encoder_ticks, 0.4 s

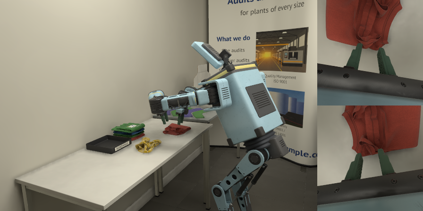R joints 109 -7 -89 90 68 -94 80, 430 124 92, 22 -1 -98, 26 -96 7, 34. L joints 106 41 -80 94 93 -81 -115, 537 169 93, -4 -27 -96, -25 93 -25, 34. Torso joints 390. Base. Camera -869 1632 616, 70 -69 -19, -71 -70 -4
3283,1969,1038,3069,2823,975,2961,34,3251,2515,1133,3114,3101,1126,744,34,390,0,0,2048

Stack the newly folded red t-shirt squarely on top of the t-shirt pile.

3285,1981,1039,3084,2821,981,2948,74,3255,2517,1128,3116,3107,1131,761,74,390,0,0,2048
